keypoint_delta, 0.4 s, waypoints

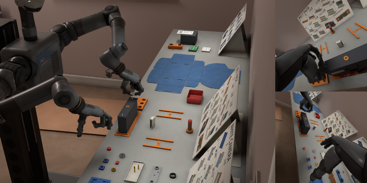R -190 777 1154, 0 100 0, 87 -1 48, 96, tips 17 -13 122, 29 106 123, 6 104 125, -13 40 66. L -45 833 1530, 1 100 6, -100 1 3, 9, tips 17 -28 108, 25 -62 109, 6 -45 63, -13 -42 57. Base. Camera 1789, -1 47 88, 100 3 0

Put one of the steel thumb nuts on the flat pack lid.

R507501509511501521486499496t500513502i498484502m500490500r500500500 L500500500509500500490500500t503495498i500505498m500500501r500499500 B500500500
